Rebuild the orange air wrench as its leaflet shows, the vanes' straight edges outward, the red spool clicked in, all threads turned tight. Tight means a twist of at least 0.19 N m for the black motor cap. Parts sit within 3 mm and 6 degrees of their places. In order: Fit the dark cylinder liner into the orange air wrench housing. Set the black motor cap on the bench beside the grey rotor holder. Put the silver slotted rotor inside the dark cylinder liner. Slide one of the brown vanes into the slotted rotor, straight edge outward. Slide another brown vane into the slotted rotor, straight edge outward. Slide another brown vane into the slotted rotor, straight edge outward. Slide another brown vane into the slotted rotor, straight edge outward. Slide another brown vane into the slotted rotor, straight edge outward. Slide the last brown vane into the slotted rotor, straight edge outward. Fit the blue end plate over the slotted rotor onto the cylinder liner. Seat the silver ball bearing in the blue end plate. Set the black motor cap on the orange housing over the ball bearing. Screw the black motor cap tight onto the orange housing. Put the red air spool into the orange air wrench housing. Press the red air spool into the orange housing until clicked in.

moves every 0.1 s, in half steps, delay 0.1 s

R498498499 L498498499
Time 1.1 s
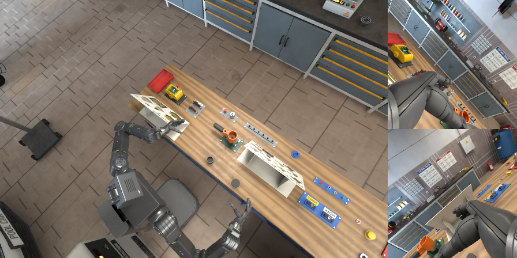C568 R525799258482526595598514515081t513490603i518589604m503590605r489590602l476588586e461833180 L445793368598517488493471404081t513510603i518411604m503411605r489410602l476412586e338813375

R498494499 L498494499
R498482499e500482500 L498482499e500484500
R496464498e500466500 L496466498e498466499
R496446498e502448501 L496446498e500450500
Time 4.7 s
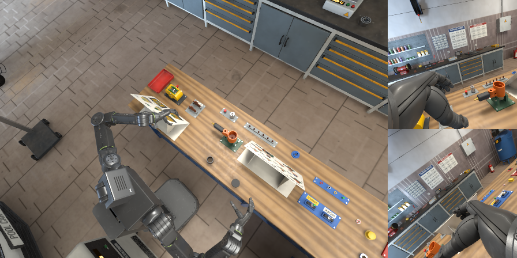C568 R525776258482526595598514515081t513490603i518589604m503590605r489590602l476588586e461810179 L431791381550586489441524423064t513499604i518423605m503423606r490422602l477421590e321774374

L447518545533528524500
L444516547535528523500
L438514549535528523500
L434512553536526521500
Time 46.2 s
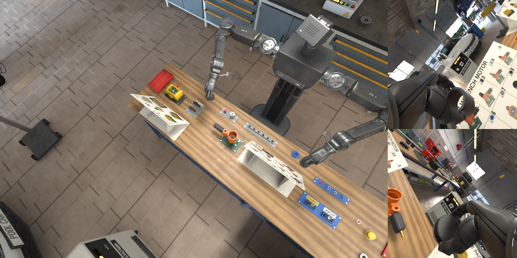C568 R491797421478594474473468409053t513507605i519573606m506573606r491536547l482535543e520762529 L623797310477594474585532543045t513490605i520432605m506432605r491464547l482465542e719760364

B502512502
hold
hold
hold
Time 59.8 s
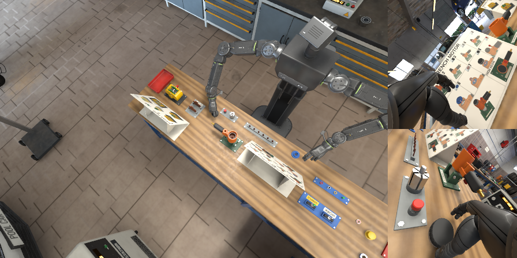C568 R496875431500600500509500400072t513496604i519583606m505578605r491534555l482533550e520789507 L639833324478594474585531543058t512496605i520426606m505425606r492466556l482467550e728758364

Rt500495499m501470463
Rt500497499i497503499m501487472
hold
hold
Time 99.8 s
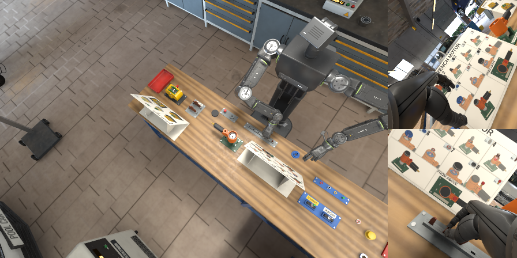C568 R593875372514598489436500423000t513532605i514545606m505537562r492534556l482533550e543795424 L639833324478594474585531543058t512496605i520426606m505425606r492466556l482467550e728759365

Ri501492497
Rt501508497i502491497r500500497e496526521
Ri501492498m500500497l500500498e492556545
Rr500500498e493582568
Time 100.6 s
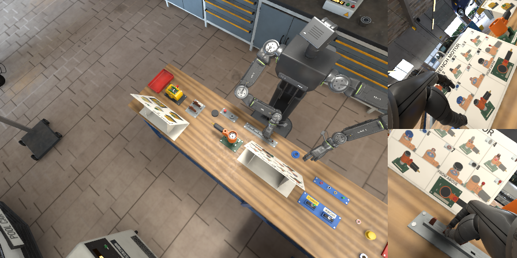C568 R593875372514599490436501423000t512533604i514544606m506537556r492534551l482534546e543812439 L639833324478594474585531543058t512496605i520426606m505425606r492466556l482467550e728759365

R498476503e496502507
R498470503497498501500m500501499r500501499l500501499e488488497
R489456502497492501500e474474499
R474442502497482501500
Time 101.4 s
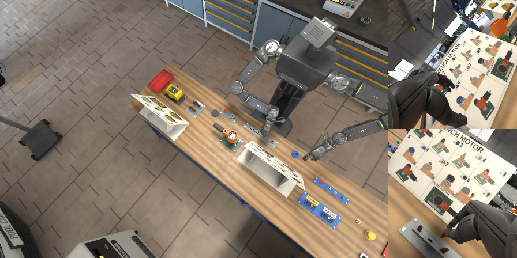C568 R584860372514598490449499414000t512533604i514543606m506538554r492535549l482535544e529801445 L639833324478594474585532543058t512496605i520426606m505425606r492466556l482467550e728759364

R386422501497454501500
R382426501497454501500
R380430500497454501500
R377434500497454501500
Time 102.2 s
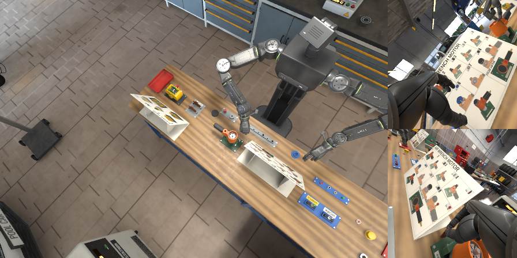C568 R548840372517598496496497400000t512533604i514543606m506538554r491535548l482535544e512773462 L639833324478594474585531543058t512496605i520426606m505425606r492466556l482467550e728759365

R398474497496466499500
R431498499496476499500
R465514503498484499500
hold
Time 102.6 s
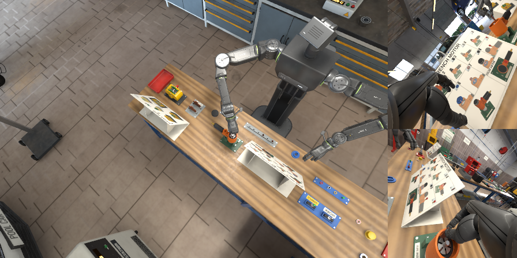C568 R530835371518598497517494402000t512533604i514543606m506538554r491535548l482535544e511770465 L639833324478594474585531543058t512496605i520426606m505425606r492466556l482467550e728759365

hold
hold
Rt502508498
hold
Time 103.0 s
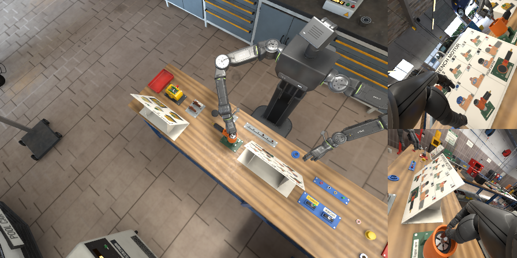C568 R529836371519598498519494402000t512533604i514543606m506538554r491535548l482535544e511771465 L639833324478594474585531543058t512496605i520426606m505425606r492466556l482467550e728759365

R501500503498502499500
R502508501496504495500
R502516501494506494500
R502524501494504494500
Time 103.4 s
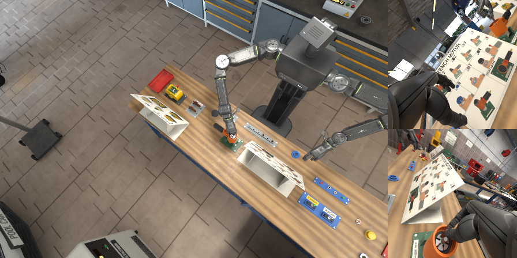C568 R529837371520598497518493402000t513532605i514543606m506538554r491535548l482535544e511772465 L639833324478594474585531543058t512496605i520426606m505425606r492466556l482467550e728759365

R502530501496504495500
R502530501
R502530501
R501520503
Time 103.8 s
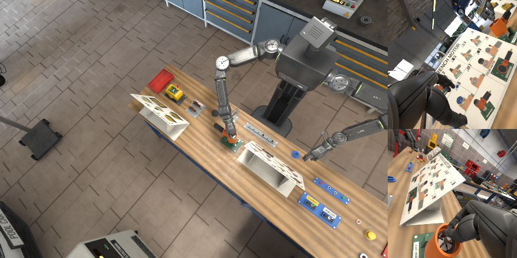C568 R529842370522597495516491402000t513532605i514543606m506538554r491535548l482535544e512776465 L639833324478594474585531543058t512496605i520426606m505425606r492466556l482467550e728759365

hold
hold
hold
R501506503
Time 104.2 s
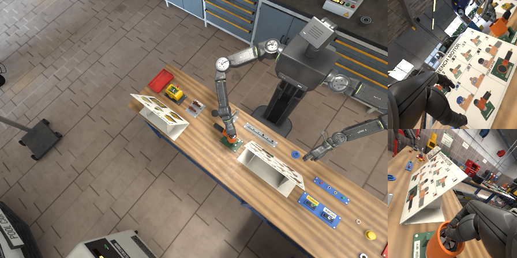C568 R529844370522597494516491402000t513532605i514543606m506538554r491535548l482535544e512777465 L639833324478594474585531543058t512496605i520426606m505425606r492466556l482467550e728759365

R501514503t502506498i501495498
R501522503t500502499i500498499
R501522503t500499500i500501500
Rt500498500
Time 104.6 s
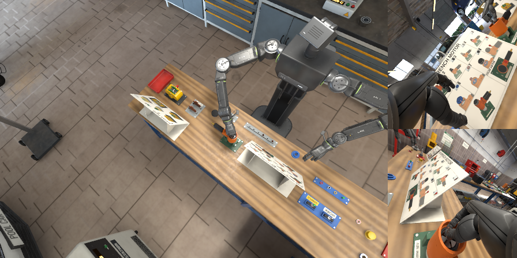C568 R529846370522597494516491402000t513532604i514544606m506538554r491535548l482535544e512778464 L639833324478594474585531543058t512496605i520426606m505425606r492466556l482467550e728759365

Rt500498500i500501500
Rt500497500i500502500
Rt500495500i499507500m500500501r500500501l500500501
Rt500494500i499508500m500499504r500500503l500499503
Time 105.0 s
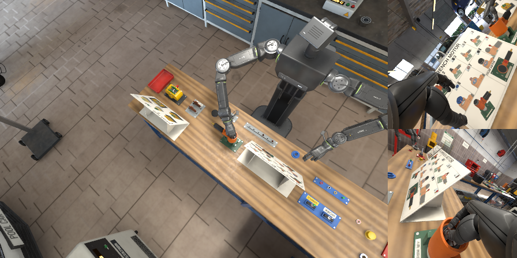C568 R529847370522597494516491402000t512530604i514546606m506538554r491535548l482535544e513779464 L639833324478594474585531543058t512496605i520426606m505425606r492466556l482467550e728759365

Rt500497500m500500504
Rm500501503r500500503l500500503
Rm500500504r500500503l501499503
Rm500499503r500500502
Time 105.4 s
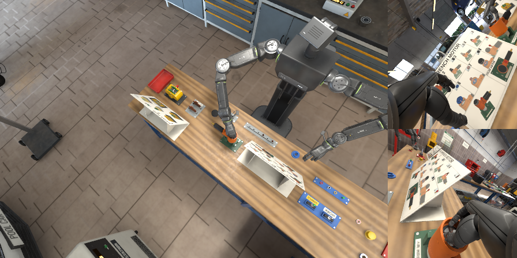C568 R529847370522597494516491402008t512525605i513553606m506538559r491535552l481534547e513779464 L639833324478594474585531543058t512496605i520426606m505425606r492466556l482467550e728759365

Rm500499503r500500502l501499502
hold
R501494503l500500501
R501480503r500499501e497486501
R504464501e495474497
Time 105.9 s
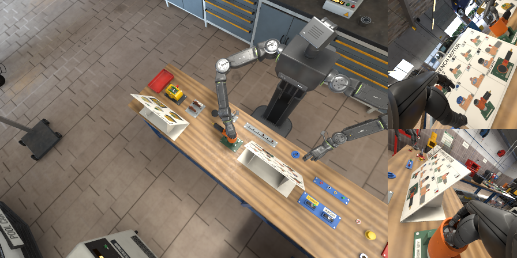C568 R529847370522597494516491402007t512525605i513554606m506537562r491535554l482533550e513779464 L639833324478594474585531543058t512496605i520426606m505425606r492466556l482467550e728759365

R527462499500508500500
R555472501502518501500
R587494500504528501500e501458474
R607510499504532501500e506500473
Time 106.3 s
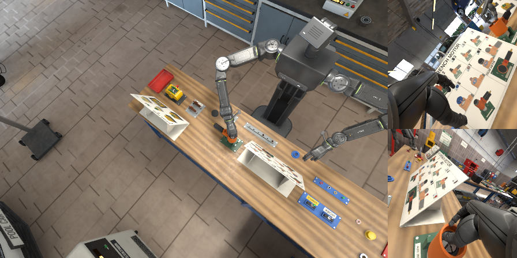C568 R534842370521597494510491401007t512525605i513554606m506537562r491534555l482533550e512770462 L639833324478594474585531543058t512496605i520426606m505425606r492466556l482467550e728759365

R622526497504536501500
R626534495503540502500
R627538493502544501500
R625542492502546501500
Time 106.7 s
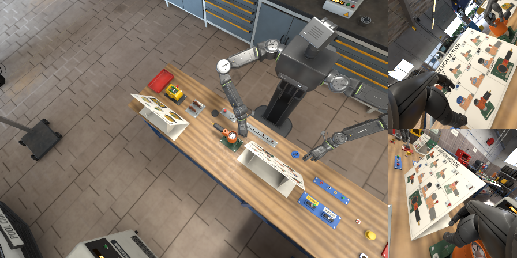C568 R553847369519598494491495401007t512525605i513554606m506537562r491534555l482533550e515781458 L639833324478594474585531543058t512496605i520426606m505425606r492466556l482467550e728759365

R625544492502546501500e559600436
R628548492502546501500e573594426
R629552494503544499500e587590423
R628556496503544499500e600590425
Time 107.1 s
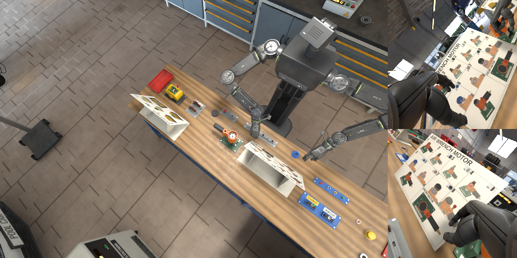C568 R574854368517598491466497406007t512525605i513554606m506537562r491534555l482533550e525797447 L639833324479594474585531543058t512496605i520426606m505425606r492466556l482467550e728759365

R622560497504542501500e609586431
R618562497504542501500e616580438
R595562498504536501500e605566454
R569560501503528499500e584550472
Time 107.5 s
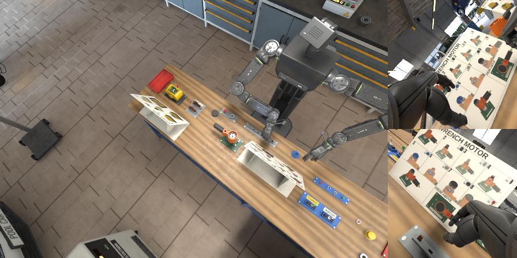C568 R594864366515598489444499417007t512525605i513554606m506537562r491534555l482533550e543811436 L639833324478594474585531543058t512496605i520426606m505425606r492466556l482467550e728759365

R538554501
R517548504500508500500
R503534502
hold
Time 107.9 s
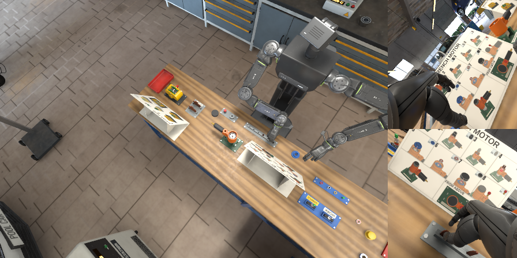C568 R600873366514598489436500423007t512525605i513554606m506537562r491534555l482533550e551816435 L639833324478594474585531543058t512496605i520426606m505425606r492466556l482467550e728759365

hold
R501500503
hold
hold
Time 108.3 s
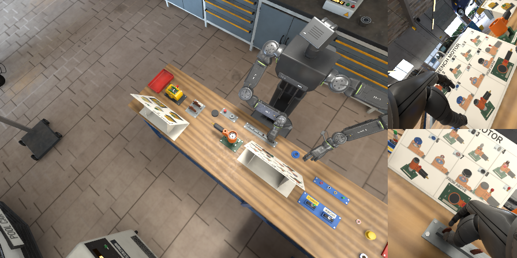C568 R601875366514598489436500423007t512525605i513554606m506537562r491534555l482533550e551816435 L639833324478594474585531543058t512496605i520426606m505425606r492466556l482467550e728759365

R498500503
R498502503t500503500i500496500
Rt500505500i500494500
Rt500505500i501493500
Rt500505500i501493500
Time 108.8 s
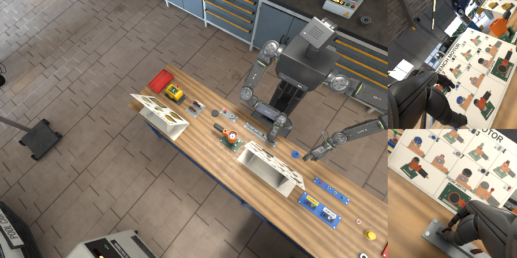C568 R600875366514598489436500423002t512528605i513550606m506537562r491534555l482533550e551816435 L639833324478594474585531543058t512496605i520426606m505425606r492466556l482467550e728759365

R499498502t500505500i501493499
Rt500505500
R499496502t500502499
R501488503t501506498i501493498m500500499r500500499l500500499
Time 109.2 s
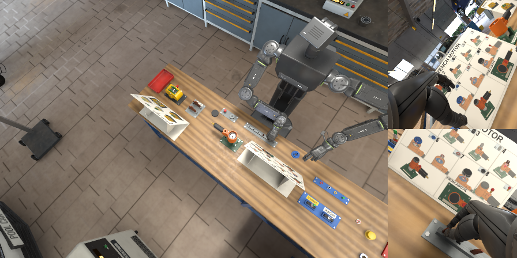C568 R600875366514598489436500423000t512532605i514545606m506537562r491534555l482533550e551816435 L639833324478594474585531543058t512496605i520426606m505425606r492466556l482467550e728759365

R499478504t501508497i502490497m500500497r500500497l501500498
R499470502e487480487
R494464501500496500500t501509497m500500497l501500498e479466481
R479450503499490502500m500500497r500500498l500500498e460454485
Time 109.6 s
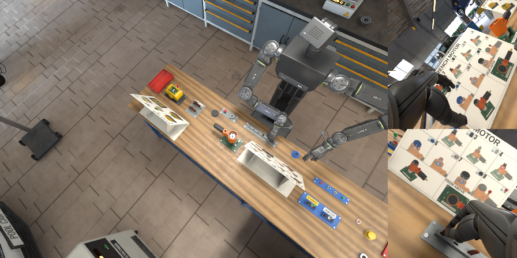C568 R600871366514598489436500423000t512532605i515543606m506537559r491534553l482533548e549814434 L639833324478594474585531543058t512496605i520426606m505425606r492466556l482467550e728759365

R458434506499480502500r500500498e437446501
R429422506499472502500m500500497r500500498l500500498e413434522
R407416506497466501500e400422539
R390418506497462501500m500500498r500501498l501501498e395414553
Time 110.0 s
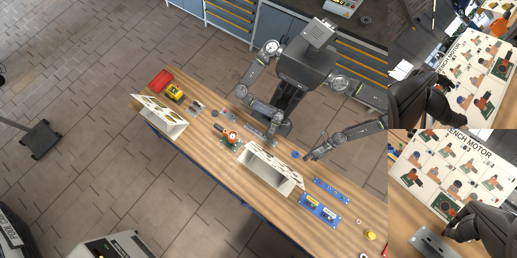C568 R591860366514598490447499415000t512532605i515543606m506537556r491534550l482533546e537804436 L639833324478594474585531543058t512496605i520426606m505425606r492466556l482467550e728759365

R383422506497462501500e400410563
R380424507497462501500e410410570
R377428507497462501500e421404572
R375432508497460501500t502509497m500501499r500501499l500501499e433404571
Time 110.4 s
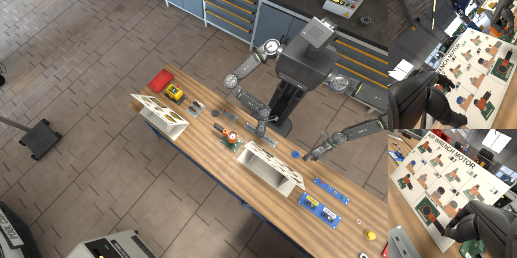C568 R574849367515598491464497407000t512532605i515543606m506537555r492535549l483534544e524793444 L639833324478594474585531543058t512496605i520426606m505425606r492466556l482467550e728759365

R373436507500460500500e445410572
R370440507498462499500e457410565
R369442506498462499500
R366448507496462499500
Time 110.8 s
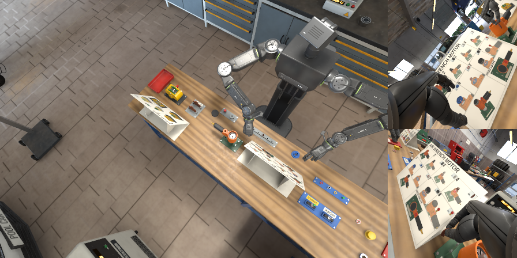C568 R551839368517598495489497401000t512532605i515543606m506538554r492536548l482535544e513774458 L639833324478594474585531543058t512496605i520426606m505425606r492466556l482467550e728759365

R365452504496462499500
R368466503496464499500
R379482506496466499500t503509497
R413508504496474499500
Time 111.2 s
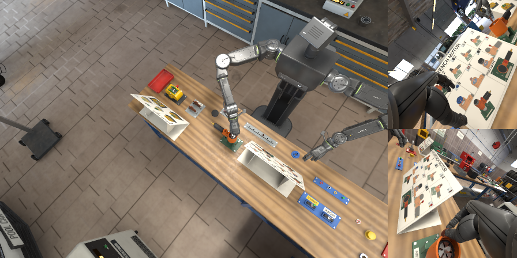C568 R529832368518598497509495401000t512532605i515543606m506538554r492536548l482535544e511768463 L639833324478594474585531543058t512496605i520426606m505425606r492466556l482467550e729759365

R448526506497482501500
R478526504
hold
hold
